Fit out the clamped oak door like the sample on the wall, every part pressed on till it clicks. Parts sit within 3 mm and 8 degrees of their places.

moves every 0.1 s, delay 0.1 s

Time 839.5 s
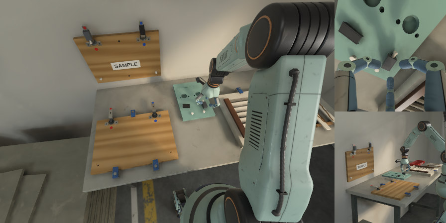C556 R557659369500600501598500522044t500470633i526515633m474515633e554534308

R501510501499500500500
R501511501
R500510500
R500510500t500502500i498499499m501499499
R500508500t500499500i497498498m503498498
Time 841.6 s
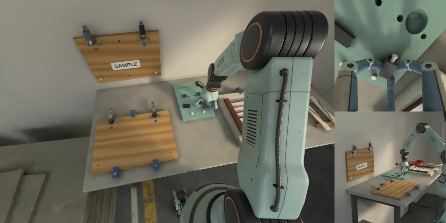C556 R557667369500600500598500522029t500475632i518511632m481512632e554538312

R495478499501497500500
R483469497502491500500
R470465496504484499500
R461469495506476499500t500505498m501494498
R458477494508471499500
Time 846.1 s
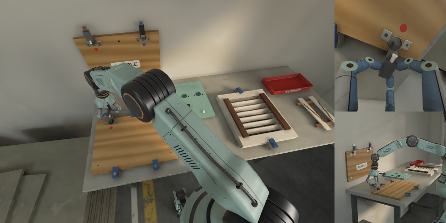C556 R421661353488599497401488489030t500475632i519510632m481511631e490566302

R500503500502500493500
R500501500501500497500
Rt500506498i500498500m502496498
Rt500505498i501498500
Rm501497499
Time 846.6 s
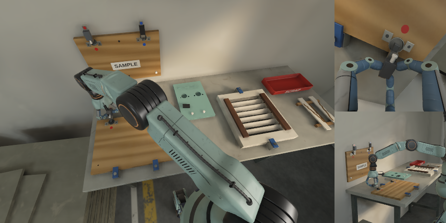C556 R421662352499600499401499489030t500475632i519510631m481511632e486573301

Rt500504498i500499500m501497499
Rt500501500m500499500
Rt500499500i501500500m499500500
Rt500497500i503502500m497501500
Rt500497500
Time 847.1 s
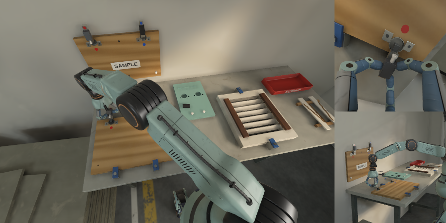C556 R421662352499600500401499489032t500474632i519510631m480512632e486573301

hold
Rt500499500i502502500m498501500
Rt500501500m498501500
R500499500t500500501i503502501m498502500
R500494500
R500488500
R498486499502499501500
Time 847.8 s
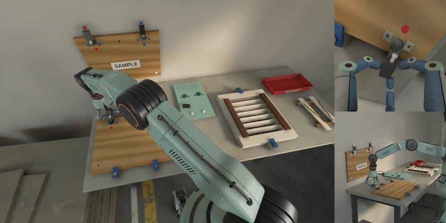C556 R421661352499600500401499489040t500471633i524514632m476514632e486572301

R495487498503497503500
R492492496504496504500
R489497496505496505500
R490502497505497505500
R494504498504497504500
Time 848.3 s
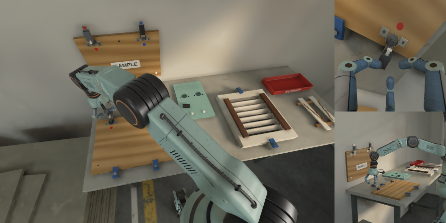C556 R417656351493600506402494483041t500471633i525514632m476514632e487565298

R498507499
R499510499
R500514500
R499518500
R498520500
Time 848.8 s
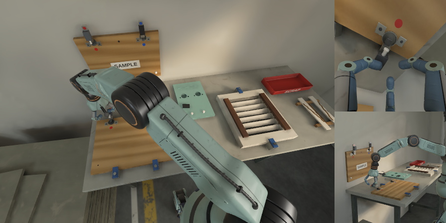C556 R416658351490599509402492481040t500473630i525514632m476514632e486564298

R497521499t500498506
R497520499t500496508
R496519499499500502500t500495510
Rt500494511
Rt500493512
R495518499t500489513i503502500m497502500
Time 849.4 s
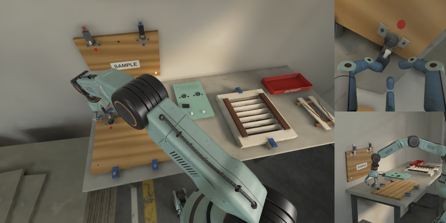C556 R416660352491599510402493480039t500475626i525514632m476514632e485565298

R496510499t500487513
R497501499t500488514i501501500m499500500
R501491500t500489512
R509483501500500503500t500490508
R526477505502499504500t500492505
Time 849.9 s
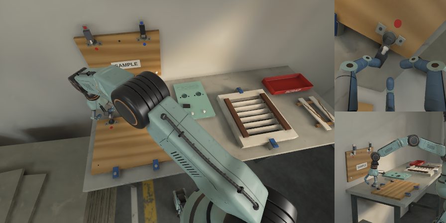C556 R417655351490599509402492480048t500465639i527516632m474515632e488563297

R540475507503498504500t500503496
R549480507505497504500t500507493
R552486507507496505500t500507493
R552491507508496504500
R554494507508496503500t500502498
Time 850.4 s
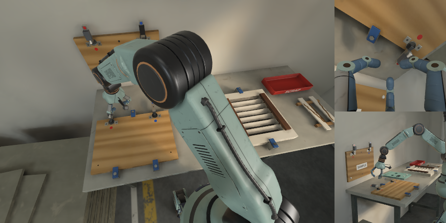C556 R439645355481596518404486474045t500469634i526515632m474515632e504540295

R554497507508496502500
R553498508508497501500
R553500508507497498500
R553501508505497496500
R553501508502497494500
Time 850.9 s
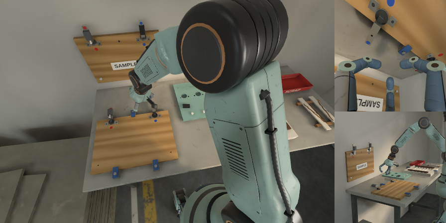C556 R469643360477593530407489465044t500470633i526515632m474515632e521527291

R552500509499496493500
R552501509496496491500
R552503509492497490500
R551506510490497490500
R551509510489496491500
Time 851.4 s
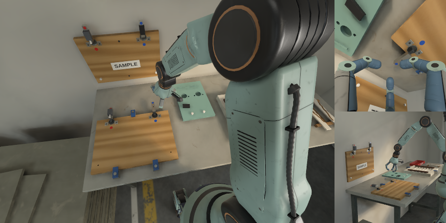C556 R497644364489597523409499459044t500470633i526515632m474515632e532524293

R551512510489496492500
R549515509489496494500
R546522508490496495500
R539526508493497496500
R526525505496499498500
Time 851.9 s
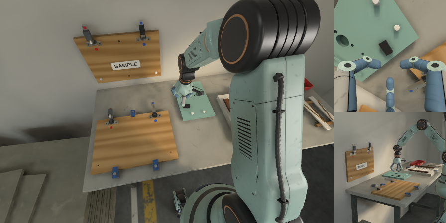C556 R524653369499600503412500452044t500470633i526515632m474515632e539531303

R513521502
R505513500
hold
hold
hold
hold
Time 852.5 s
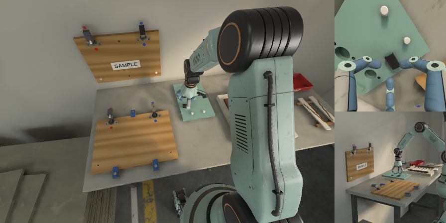C556 R530660370500600500412500452044t500470633i526515632m474515632e541536309

R500503500500499500500
R500507500
R500510500499499500500
R500511499
R500510500
R500510500t500502500
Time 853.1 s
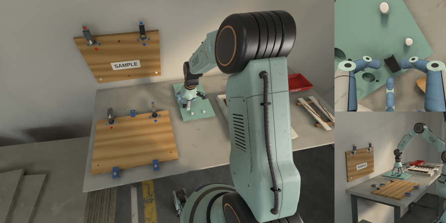C556 R530664369500600499413499450044t500470633i526515632m474515632e541538311

R500508500t500504499i497498499m503499499
R500505500t500501500i498499500m502499500
Rt500502499i498498499m502499499
Rt500499501i500500501m500500501
Rt500504501i496498501m503498501
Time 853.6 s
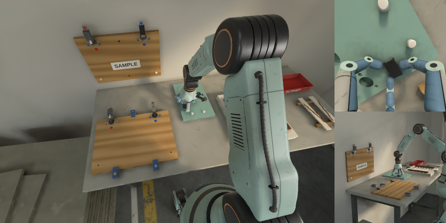C556 R530668370500600500413500450039t500473632i524514632m476514632e540540313

hold
Rt500504500i496498500m504498500
Rt500504500i500499500m502499500
Rt500500499i498498499m502499499
Rt500501498i494497497m505498497
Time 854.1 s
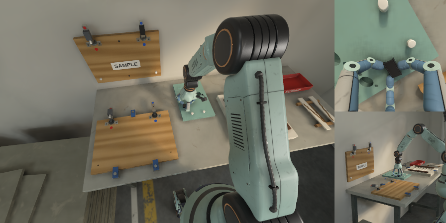C556 R530668370500600500413500450033t500477633i522513633m478512633e540540313

Rt500503497i491495495m508496495
Rm507497496
Rt500504498i491495496m506498498
Rm505501499
Ri492495496
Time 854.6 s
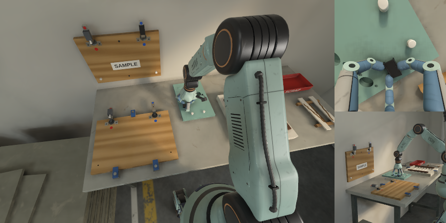C556 R530668370500600500413499450029t500478631i521512632m481508631e540540313

hold
Rm505502499
R500499500
R499490500501501500500
R497479499502504500500
R490470498504513501500
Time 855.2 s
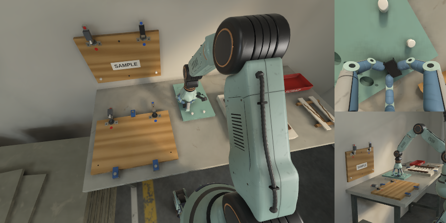C556 R530667369500600500413500451028t500478631i521512632m482508631e541539312

R483468497507522503500
R475470495509527505500i492494496m505503499
R470476495509529507500
R465483495506529508500
R462489495503529508500
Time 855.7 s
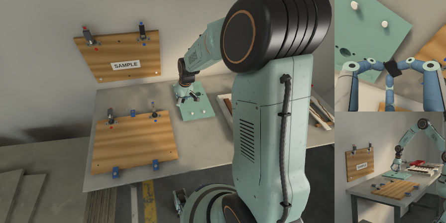C556 R519651368496599514401498489029t500478631i522512632m482509631e538528300

R461495496498529510500
R462500496493528511500
R463505496490527512500t500502499i491494495
R465508496488525513500
R467512497487524512500
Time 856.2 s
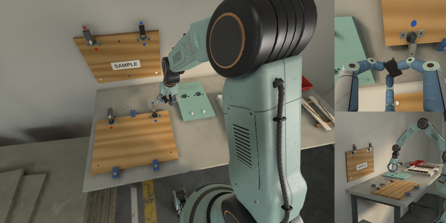C556 R498649365487598512411483542029t500478631i522512632m482509632e532528299

R470516498488523510500
R479518498491516506500
R488518498495508503500
R495511499
R499504500500501501500
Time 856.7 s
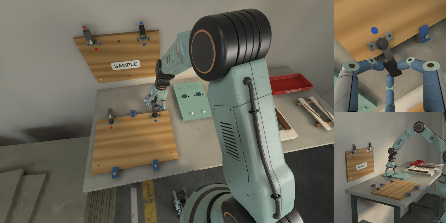C556 R484657363476597501433482572029t500478632i522512632m482509632e527536306

hold
hold
R500505500502501500500
R501509500503503500500
R501510499i491493494m504503499
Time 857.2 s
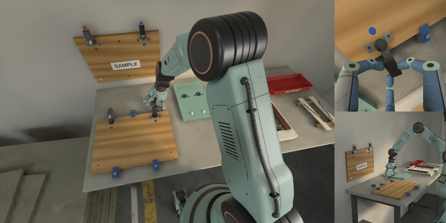C556 R484659364475597502434481573029t500478632i522512632m482509632e527537306

R500507500
R497504500
R496502499501500499500
R497501499501500494500
R497501499502500489500
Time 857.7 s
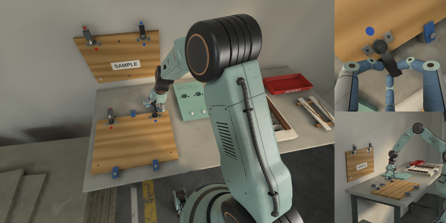C556 R483662363475597505436480574029t500478632i522511632m482509632e526538307

R497502499503500486500
R498502499503500485500
R499502500502500489500
R500502500501500493500
R500501500
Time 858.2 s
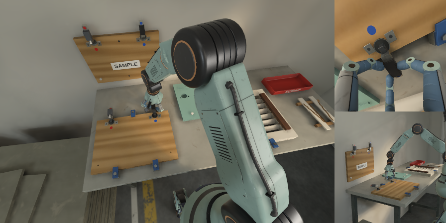C556 R484663364497600509432491573029t500478631i522512632m481509632e519540305

R500500500501500499500
hold
hold
Rt500502500i493495496m503501499
Rt500501500i497498499m501501500
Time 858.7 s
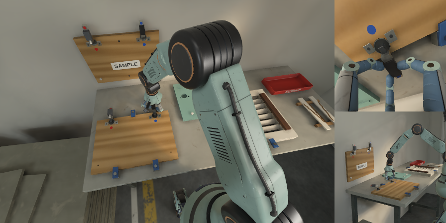C556 R484663364500600510432493573029t500478632i522512632m481509632e518540305

Rt500499500i501500500m499501500
Rt500496500i503501500m497502500
hold
hold
Rm498502500
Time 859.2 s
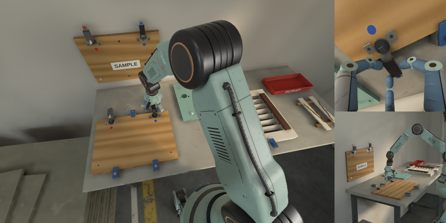C556 R484663364500600510432493573035t500475632i524513632m479511632e518540305

Rt500499500i499500500
R500499500t500497501i500501501m497503501
R500495500
R500491500500499500500
R497490500500492500500
R494491501501485500500
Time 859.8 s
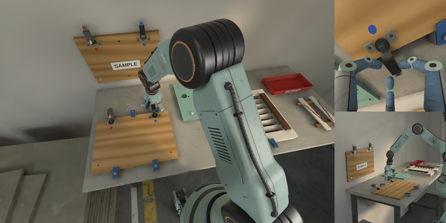C556 R484661364500599510432493573040t500472633i525514633m476514633e519539304

R491495502501484500500
R489498502501486501500
R488500503501487501500
R488501503501486500500
R490502502502484500500
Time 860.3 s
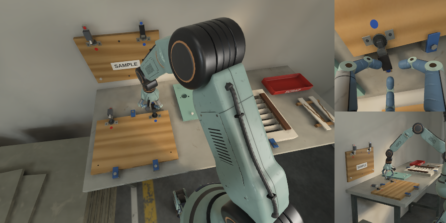C556 R479658365496599511415491552041t500472633i525514633m475514633e518539304

R492503502502483501500
R496507501501489501500
R499511501
R500514500
R500518500
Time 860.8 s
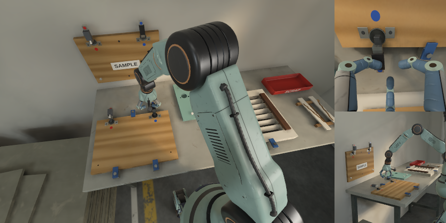C556 R475660366493599512406489531040t500473631i525514633m475514633e516541305

R499519501t500497505
R497520501
Rt500494510
Rt500494512
Rt500493513
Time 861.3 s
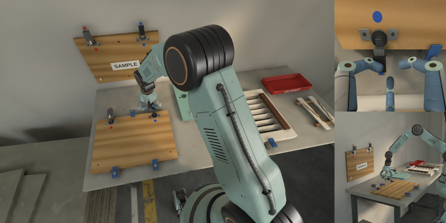C556 R475662366495599512406491532039t500475625i525514633m475514633e515542307

Rt500492514
R496517501t500487513i502502500m497502500
R496510501t500485514
R497501501t500496511i495497500m505497500
R500491500t500506505i491495500m510494500
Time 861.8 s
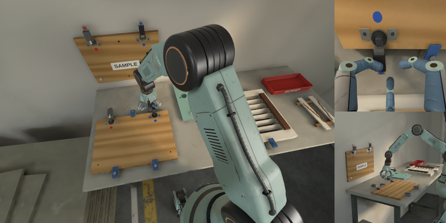C556 R475661366495599511405492532042t500474629i526515633m474515633e515542306

R506482499t500500499i497498498m503498498
R520474497504501504500t500505495i494496497m505497497
R534471493507500504500t500506496i492496496m507496496
R543476491508500504500t500503500i497498501m503498501
R547484490508500503500t500502501i500500502
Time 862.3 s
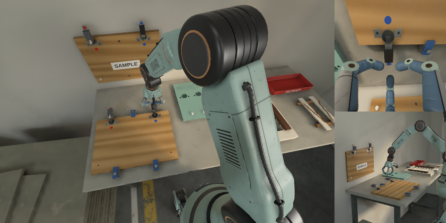C556 R483650364490598517406485531025t500478631i517510630m482510630e524531298

R549491490507500501500t500499501i501500501
R550495490505501499500t500502499i496498498m503498498
R550500491500501496500t500501500i499500500m501500500
R550504492494500494500t500502499i497499499m503498499
R549510493489500493500t500500501i503501502m499501502
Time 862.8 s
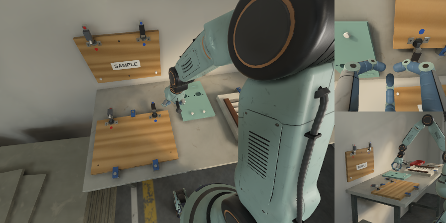C556 R510645359490596527406481530019t500481631i514508631m485509631e538520289

R547515493485500493500
R543522494485500495500
R537527495487500496500
R523525497492500497500
R511521498496500498500
